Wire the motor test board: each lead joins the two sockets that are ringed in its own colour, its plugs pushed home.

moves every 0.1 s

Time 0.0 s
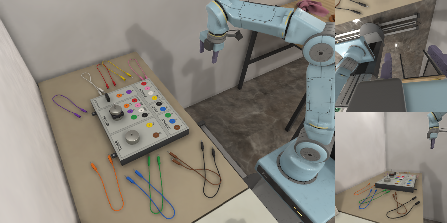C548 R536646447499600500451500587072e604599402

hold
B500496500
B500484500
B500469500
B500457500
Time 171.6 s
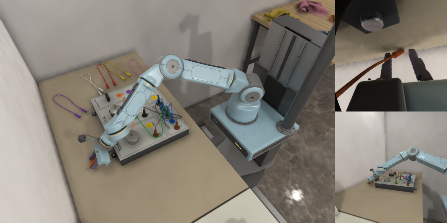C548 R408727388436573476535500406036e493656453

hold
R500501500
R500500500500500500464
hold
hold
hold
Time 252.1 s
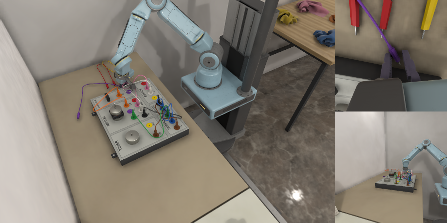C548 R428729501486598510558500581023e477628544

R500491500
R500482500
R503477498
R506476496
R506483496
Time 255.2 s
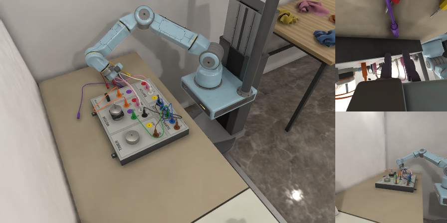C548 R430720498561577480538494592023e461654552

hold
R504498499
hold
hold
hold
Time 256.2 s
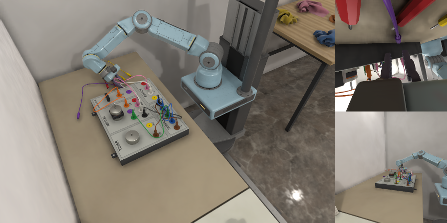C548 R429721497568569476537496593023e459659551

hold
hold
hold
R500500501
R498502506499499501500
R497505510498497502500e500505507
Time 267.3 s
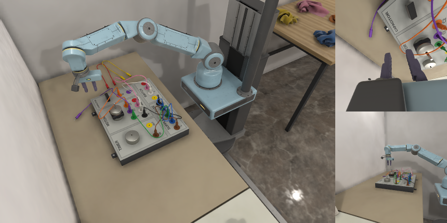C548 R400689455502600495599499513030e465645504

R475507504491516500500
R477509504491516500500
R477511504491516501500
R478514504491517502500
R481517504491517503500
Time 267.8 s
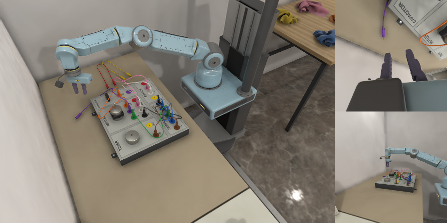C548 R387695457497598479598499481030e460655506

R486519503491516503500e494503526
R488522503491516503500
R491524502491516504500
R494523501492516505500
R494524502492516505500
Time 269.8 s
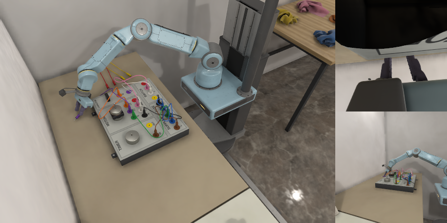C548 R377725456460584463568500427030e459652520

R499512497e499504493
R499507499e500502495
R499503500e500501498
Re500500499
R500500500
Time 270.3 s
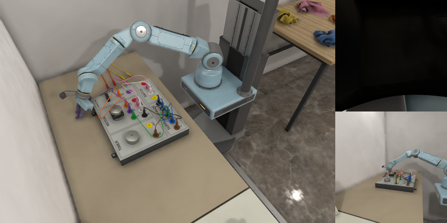C548 R377728455460584463568500427030e458654518

R501500500500500500470
hold
hold
hold
hold
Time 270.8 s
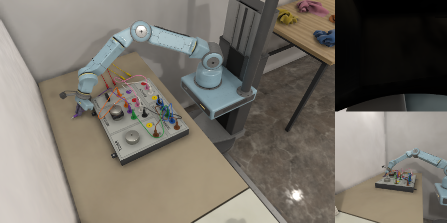C548 R377728455460584463568500427011e458653518

hold
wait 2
R500497500
R501491500
R503482501501503499500e509484489
R505475501503507496500e516476479
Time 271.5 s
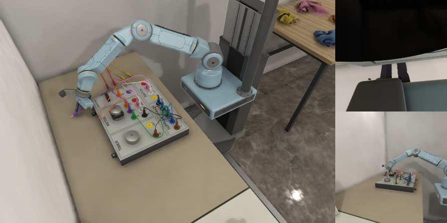C548 R377724456460585464567500425011e460650516

R507470500505511494500e517476471
R508467500507514492500e519478466
R509467500507515490500e518485465
R509468499506516490500e515492467
R508468499505515490500e510498473
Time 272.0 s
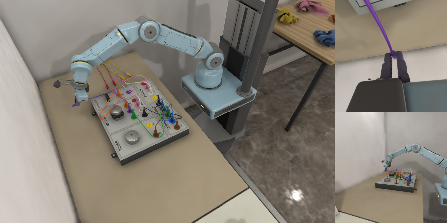C548 R382707455468593483546500411011e470640499

R509468499505515489500e504504480
R512470501505515489500
R515474502504515489500
R518476504503516489500
R519480506502515488500
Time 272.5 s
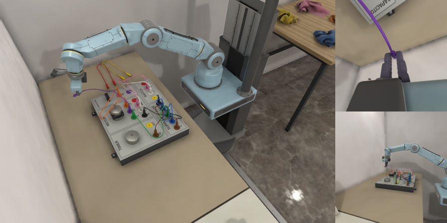C548 R390691456484599496519500402011e472641492

R522482507502515488500
R523485508501515488500
R524488508500516488500
R524491509500516488500
R524493509499515488500e509490498
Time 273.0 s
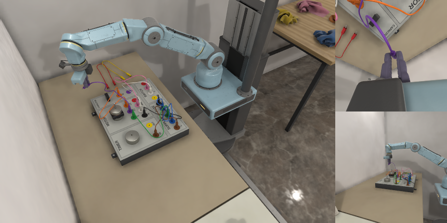C548 R402684460506600499490500400011e474638492

R523493509498515488500e511490495
R523495509497515489500e512488494
R523496511497515489500e513488494
R523497511497515489500e513488495
R523498511496515489500e513488496
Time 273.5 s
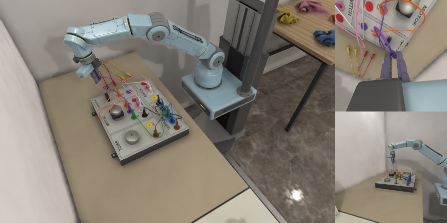C548 R415681465525596489462500407011e481632489

R523498511495515489500e513488497
R522499511494515490500e513489498
R522500512494515490500e513489498
R523502513493515490500e513489499
R522503512493515491500e512489500
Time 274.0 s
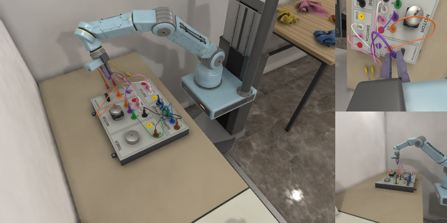C548 R427681472538587469438499422011e488625488

R521505512493515492500e511492498
R521507513492515492500e510495494
R520511513491515492500e507500490
R517516511491515492500e501506487
R514520510491514493500e497511486
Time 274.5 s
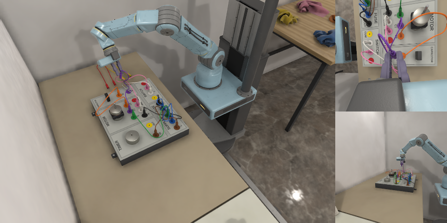C548 R437686478538575445418499443011e493624484

R511523509490515494500e493514488
R508525507490515495500
R506527506490515495500
R505527506489514496500
R502522504491512497500
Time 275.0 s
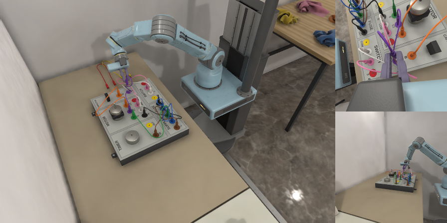C548 R442700482526558423405499468011e487631481

R500514502494508498500
R500509501497504499500
R500504500
R500501500
hold
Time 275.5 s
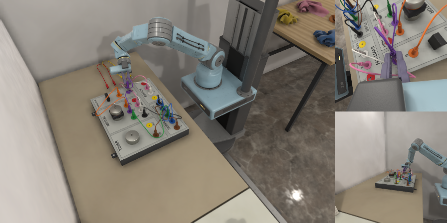C548 R442704483521553418403499475011e484633481

R500500500
hold
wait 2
R497499495
R494499490
R492501486
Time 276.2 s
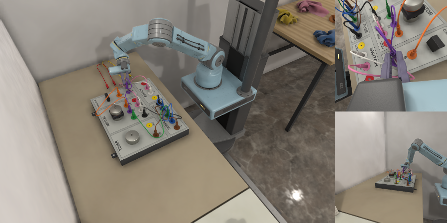C548 R440704481521553418403500475011e484634480

R492503486
R495507492
R500510500
R505508510
R509504516
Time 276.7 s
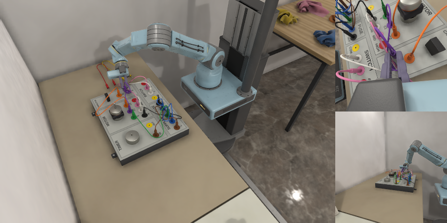C548 R439707479521553418403500475011e483637478

R510501518500500499500
R510500518
R511500517
R511500517
R510500515
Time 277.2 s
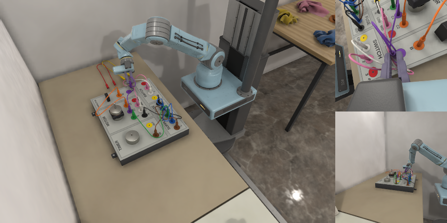C548 R445708488521553418403500475011e482633484

R508500512
R500499500
R492498488
R489498483
R489498484
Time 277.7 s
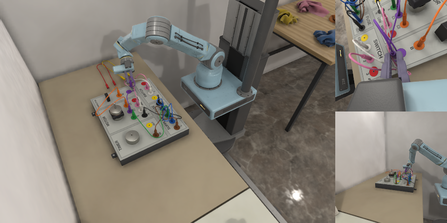C548 R444707487521553418403501475011e482634484

R492498488
R496499492
R498499497
hold
hold
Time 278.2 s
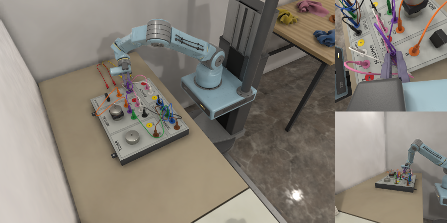C548 R441706483521553418403500475011e483635481

R500500500
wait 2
R497502499
R494504498
R490504496499500500500
R488502495
R487501494
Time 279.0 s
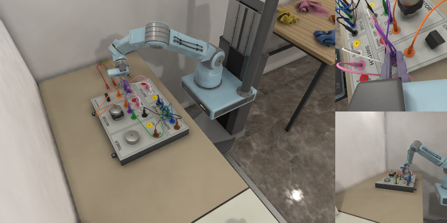C548 R438708482521552418403500475011e481637481

R489500495
R498499499
R508498504
R514497506
R514497506
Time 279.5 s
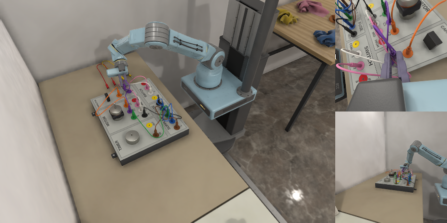C548 R438707482521552417403500475011e481637481

R510498504
R506499502
R503500501
hold
hold
hold
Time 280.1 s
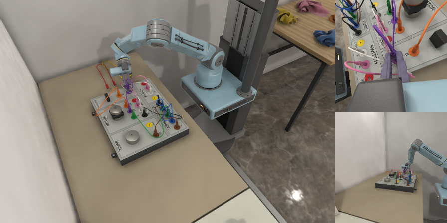C548 R441706483521553418403500475011e482635482

hold
R496502501
R492504501
R486503501
R482501500
R480501500
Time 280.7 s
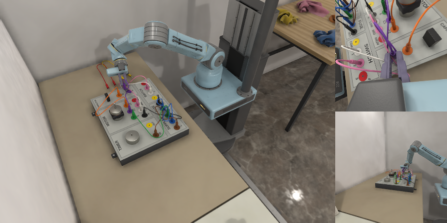C548 R436707483521552418403500475011e479638483

R481500500
R486500500
R493500501
R504500502499501500500
R514500503
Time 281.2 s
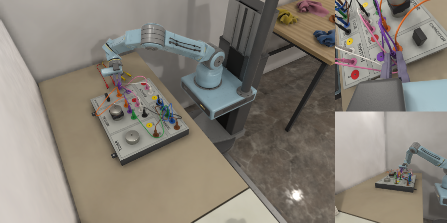C548 R431708484521552417403500476011e476640484

R519500503
R519500504
R519498502
R518497499
R511498496
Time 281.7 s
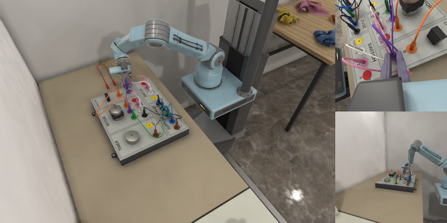C548 R441707485520552417403500476011e481635483

R503498495500499499500
hold
hold
R500500500
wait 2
R500501500501500501500
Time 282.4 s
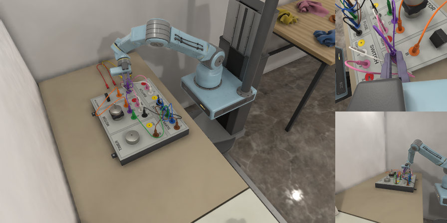C548 R441706484521552417403501475011e482635482

R499502499
R499504499
R500505500
R500506500
R500506500
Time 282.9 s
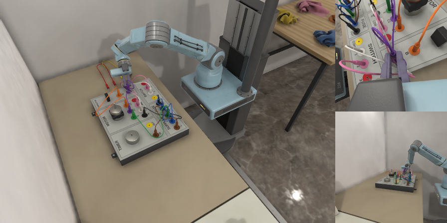C548 R441709483521553418403500475011e481636481

R500505500
hold
R500501500501500500500
hold
hold
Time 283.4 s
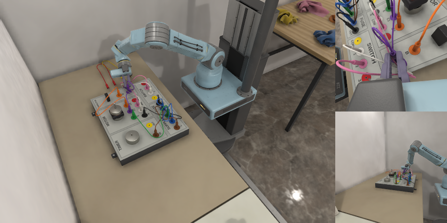C548 R441710483521553418403500475011e481637481

R500503500
R500505500
hold
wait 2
R500502500
R500504500
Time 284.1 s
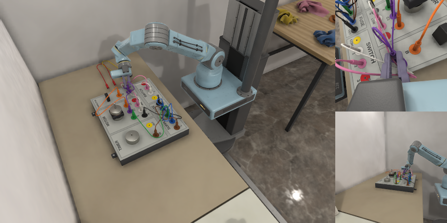C548 R441711483521553418403500475011e480638481

R500505499
R500505499
hold
hold
R500505499
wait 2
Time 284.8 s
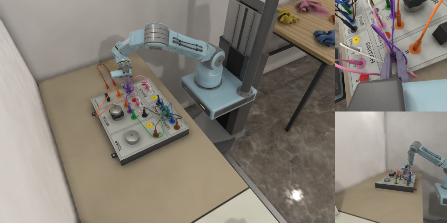C548 R441712483521552417403500475011e480638481

R500501499
R500498499
hold
R500498500500500500510
hold
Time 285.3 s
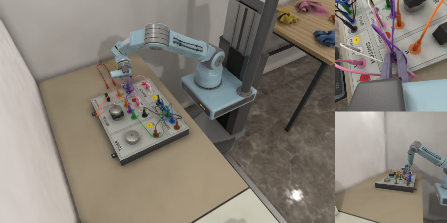C548 R441711483521553418403500475014e480638480

hold
hold
hold
hold
R502500498506500502507
R504499495513501504509
